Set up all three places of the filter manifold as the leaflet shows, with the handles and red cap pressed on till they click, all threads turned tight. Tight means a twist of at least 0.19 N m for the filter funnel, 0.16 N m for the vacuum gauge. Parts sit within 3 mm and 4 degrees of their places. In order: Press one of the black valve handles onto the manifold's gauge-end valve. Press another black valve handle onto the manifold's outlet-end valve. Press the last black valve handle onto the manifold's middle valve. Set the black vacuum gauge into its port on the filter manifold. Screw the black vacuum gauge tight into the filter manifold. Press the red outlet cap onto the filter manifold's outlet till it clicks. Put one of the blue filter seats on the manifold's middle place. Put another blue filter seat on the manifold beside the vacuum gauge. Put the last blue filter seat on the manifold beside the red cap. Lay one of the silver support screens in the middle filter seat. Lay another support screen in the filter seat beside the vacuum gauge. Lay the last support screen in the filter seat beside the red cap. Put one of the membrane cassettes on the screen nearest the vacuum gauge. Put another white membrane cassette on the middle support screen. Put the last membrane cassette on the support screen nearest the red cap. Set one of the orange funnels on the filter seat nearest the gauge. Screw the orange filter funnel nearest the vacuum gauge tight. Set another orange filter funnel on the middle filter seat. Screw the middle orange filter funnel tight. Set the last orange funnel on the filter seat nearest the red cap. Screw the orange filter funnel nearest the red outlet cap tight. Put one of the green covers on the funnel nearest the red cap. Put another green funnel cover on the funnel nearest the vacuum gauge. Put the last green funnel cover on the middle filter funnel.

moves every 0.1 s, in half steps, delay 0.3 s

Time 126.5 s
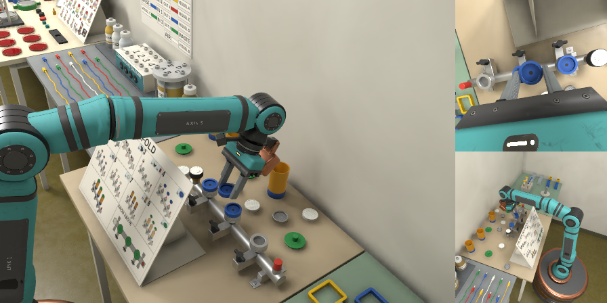C538 R511691451466591478446499584045

R549528424
R528532456
R510522480
hold
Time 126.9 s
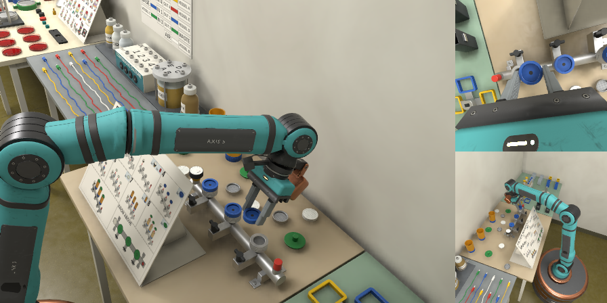C538 R525692429466591478446500584045

R499502497
hold
hold
hold
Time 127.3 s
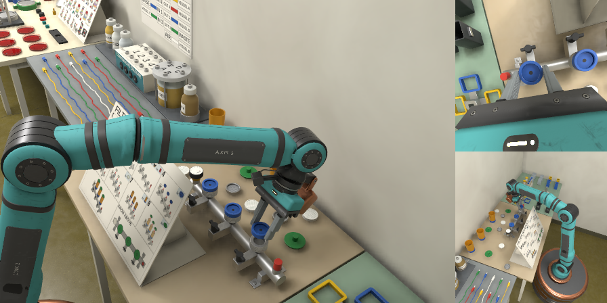C538 R529696424466591477445500584045

hold
R497504498
R497512498
R497520498
R498522499
R498518499
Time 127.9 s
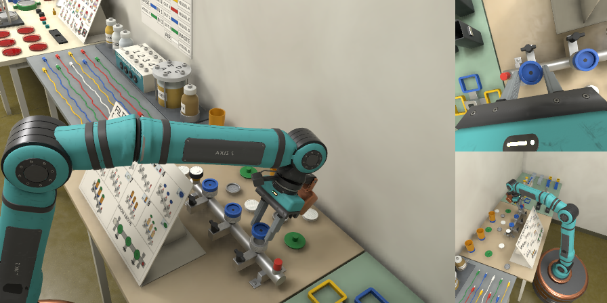C538 R529697424466591477445500584045

R498516499
R496516499
R497516498
R498512499
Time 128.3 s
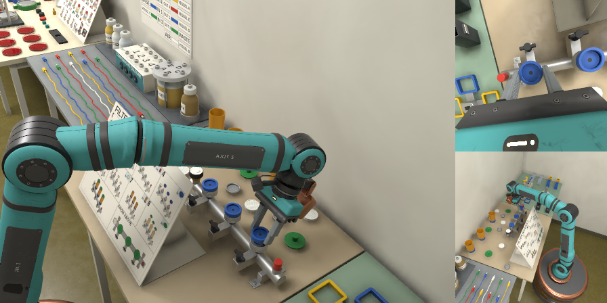C538 R529701424466591477445500584045

R498504499500500500513
hold
hold
hold
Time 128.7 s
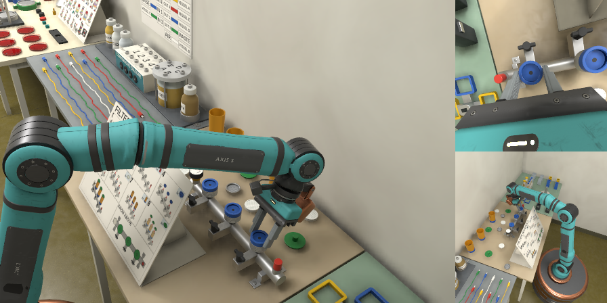C538 R529703424466591477445500584045

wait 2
R498484499
R502470501
R515462510
R531466525501500498500
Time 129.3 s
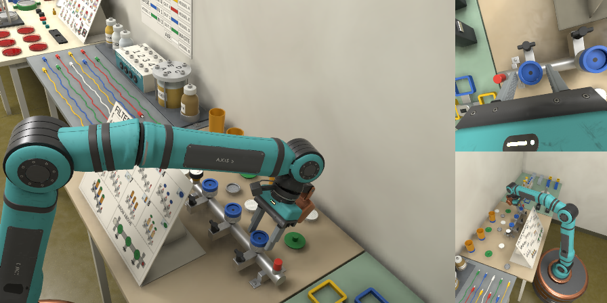C538 R529704424466591477445500584058

R555490551503500495500
R575514575507500490504
R576534593513500480500
R567544602520500470500
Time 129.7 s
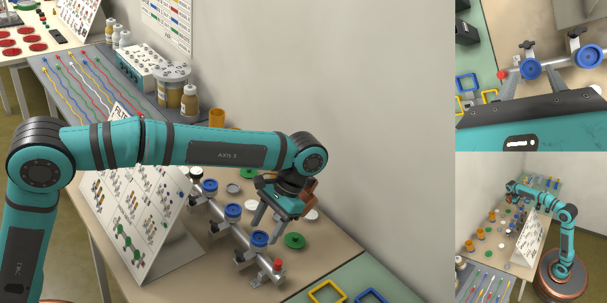C538 R531699425466591477445500584058

R548546606524500463500
R535548607526500460500
R522554605524500463500
R513560597521502471500
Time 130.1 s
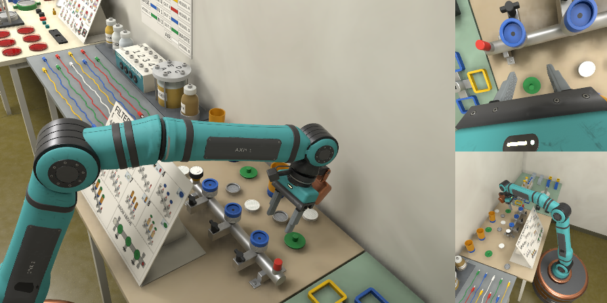C538 R544703440475595483445500584062

R503556572515500481500
R500546543508500488500
R498528518504500493500
hold
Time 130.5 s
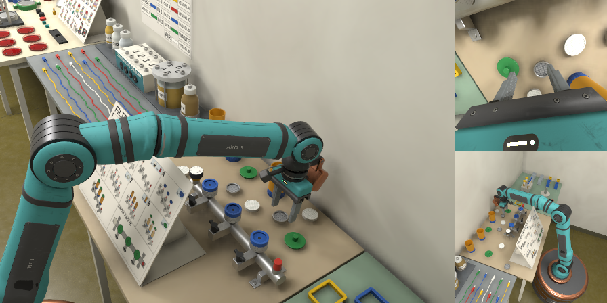C538 R549713458495600496445500584062

hold
hold
hold
hold
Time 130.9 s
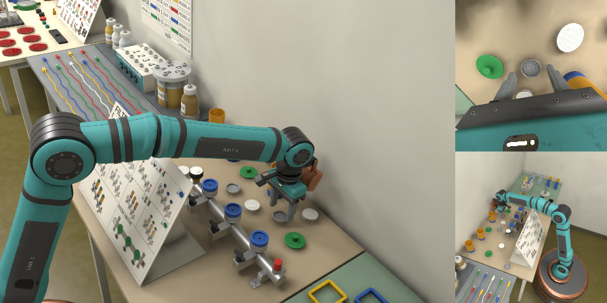C538 R550719463500600499445500584062

hold
R498506499
R498516499
R498524499
R498524499
R498518499
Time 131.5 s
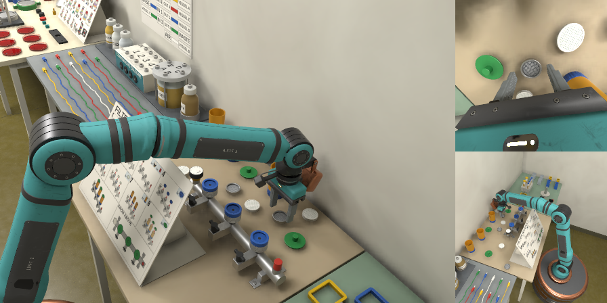C538 R550720463500600500445500584062

R498510499
hold
hold
R497498498500500500480
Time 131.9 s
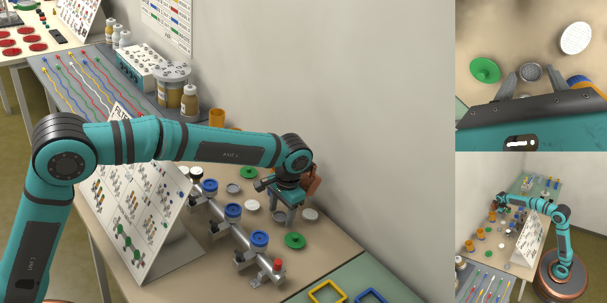C538 R550724463500600500445500584062

hold
hold
hold
hold
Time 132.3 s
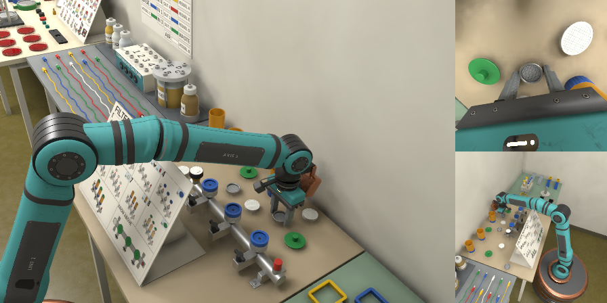C538 R550725463500600500445500584045

R498496499500500500496
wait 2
R498482499
R495464497
R484430492
R467402485
R436384473
R406380461
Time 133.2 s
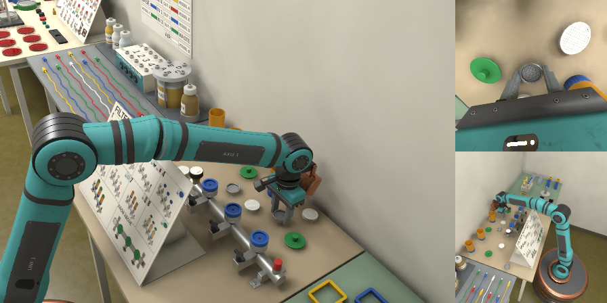C538 R550723463500600500445500584045

R381392449
R368408443
R371434445
R387458450
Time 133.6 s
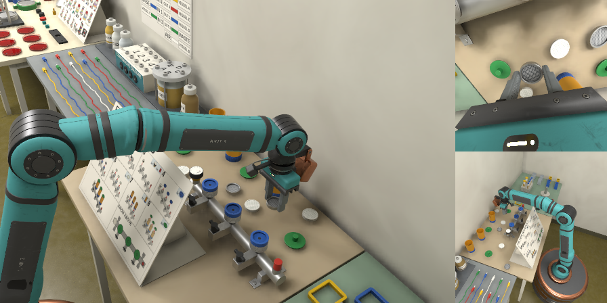C538 R541706460500600500445500584045

R420488465
R450508477
R476512489
R489506495
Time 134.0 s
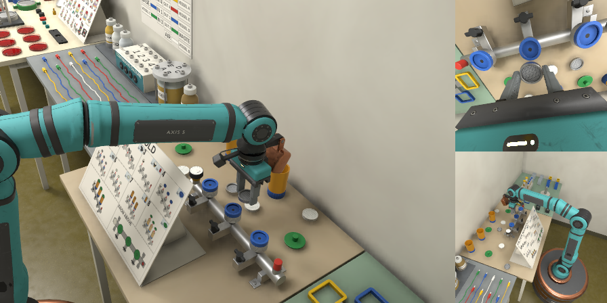C538 R518693450500600500445500584045

hold
hold
hold
hold
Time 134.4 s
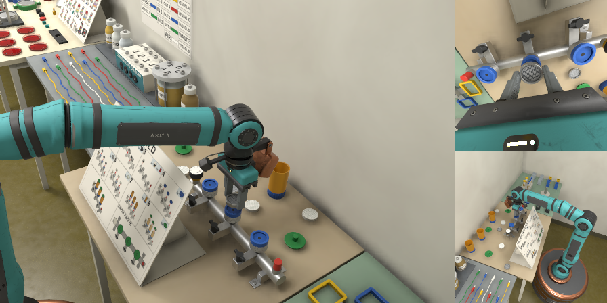C538 R514694448500600500445500584045

hold
R498504499
R497512498
R497520498
R497522498
R498520499
R498516499
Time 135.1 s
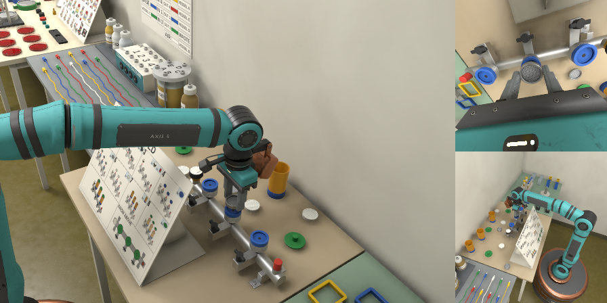C538 R514696448500600500445500584045

R498510499
R498506499
hold
R498500499500500500513
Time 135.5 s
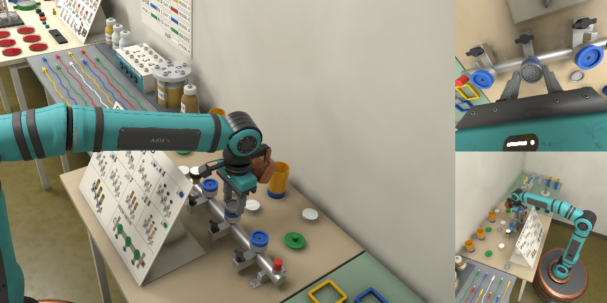C538 R514700448500600500445500584045

hold
hold
hold
hold
R497498498
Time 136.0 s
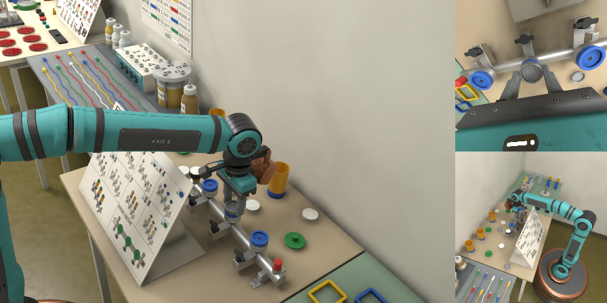C538 R514700448500600500445500584045

hold
hold
hold
R498484499
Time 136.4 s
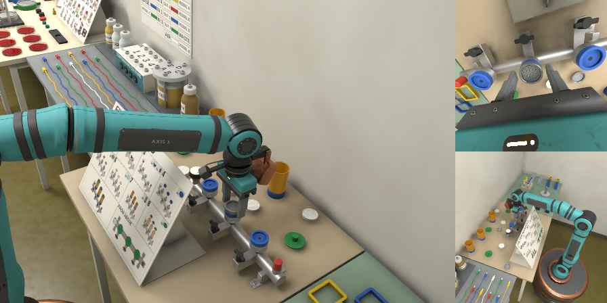C538 R514701448500600500445500584058

R499472502
R506458513
R515456531
R530472565
R536498595501500498504
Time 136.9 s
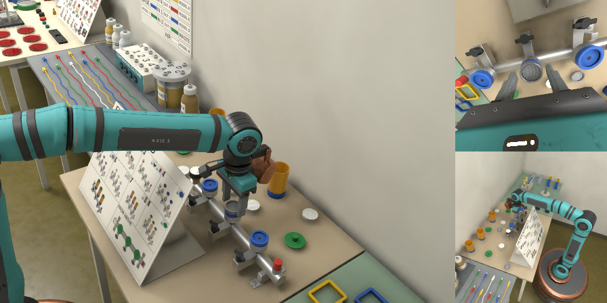C538 R514699448500600500445500584058

R533528622
R519550636
R500568640
R485578633
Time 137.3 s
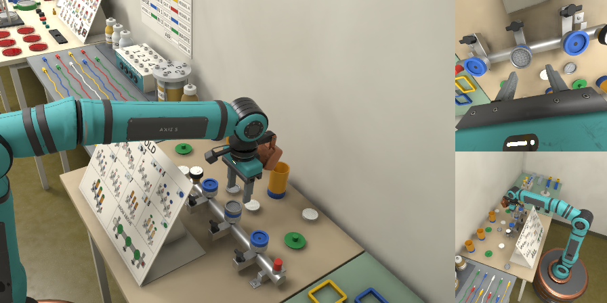C538 R518694457500600500446500584062

R473584611
R471582586
R477568554
R485550526
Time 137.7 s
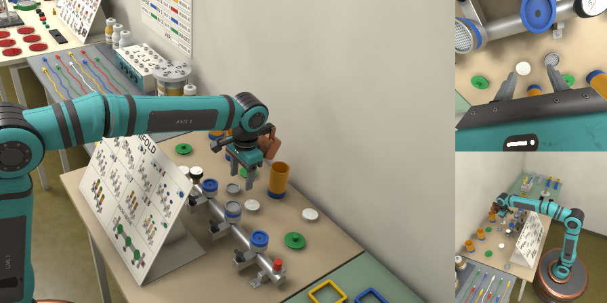C538 R520705480500600499446501584062

R493528510
hold
hold
hold
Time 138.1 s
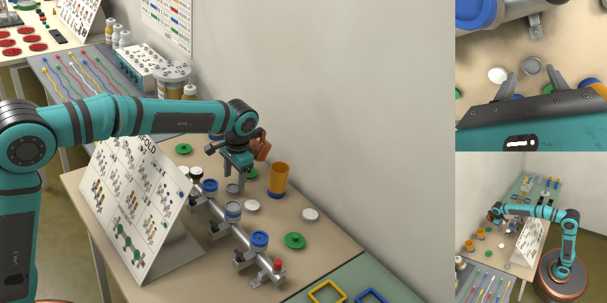C538 R516717492500600500445501584062

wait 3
R498506499
R498516499
R498524499
R498524499
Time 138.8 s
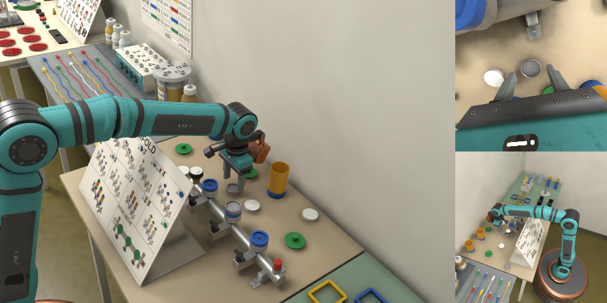C538 R516719492500600500446500584062

R498518496
R498510496
hold
R498500499500500500500
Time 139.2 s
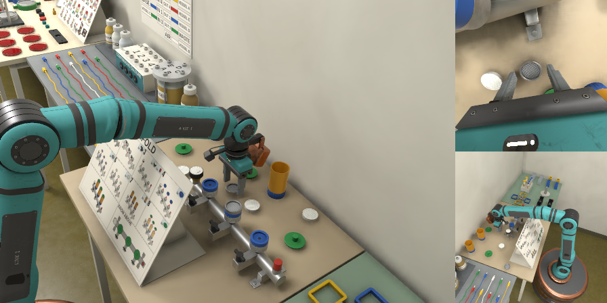C538 R516723493500600500446500584062

R498498499500500500480
hold
hold
hold
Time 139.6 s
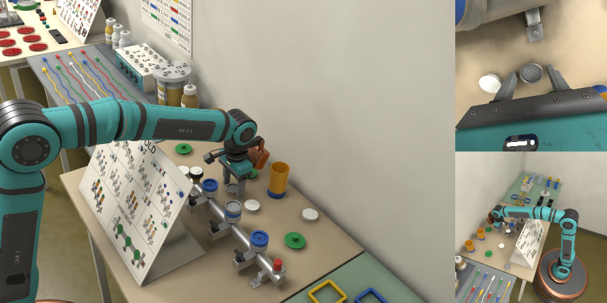C538 R516725492500600500446500584062

hold
R498496499500500500497
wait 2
R498484499
R497466498
R495432497
R491400492
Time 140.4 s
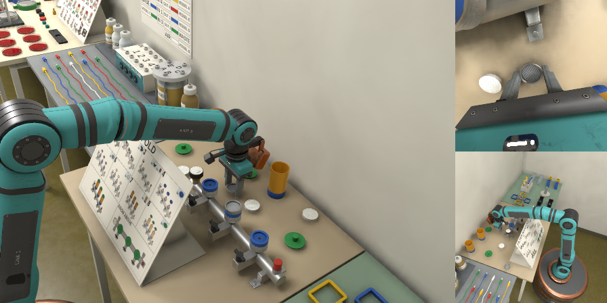C538 R516725492500600500446500584045

R481372481
R468360465
R447374442
R430402424
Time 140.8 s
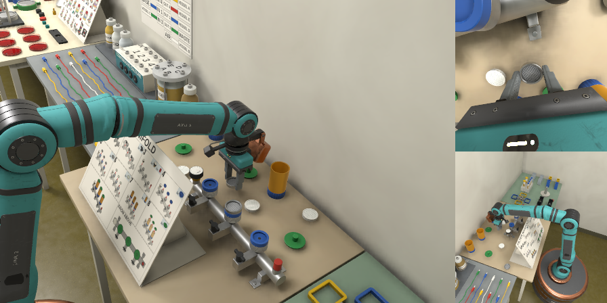C538 R516716492500600500446500584045

R421440416
R426472419
R444502440
R466518464
